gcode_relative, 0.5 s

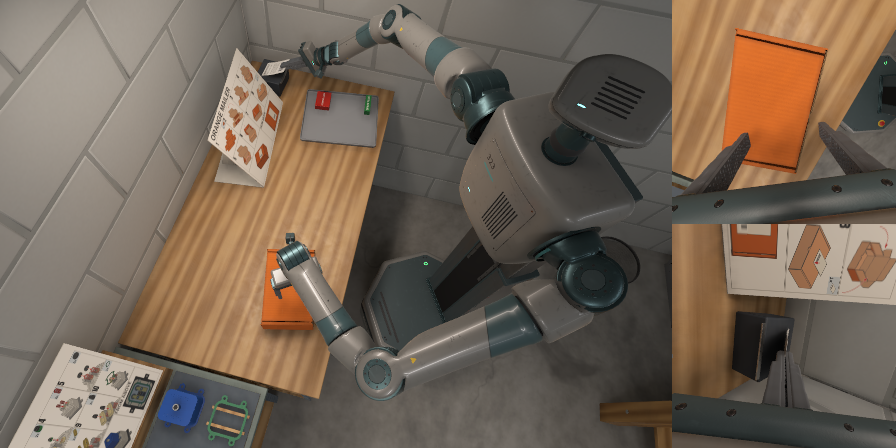R 413 -971 121, 73 -46 -50, 42 -27 87, 0. L 583 -45 140, 0 0 -100, -100 -6 0, 109. Base. Camera 614 305 1329, -15 -40 -90, -96 28 4

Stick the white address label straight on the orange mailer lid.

T1 G91 G1 X18.6 Y-11.3 Z55.1 A0.0 B0.0 C0.0 S0.0
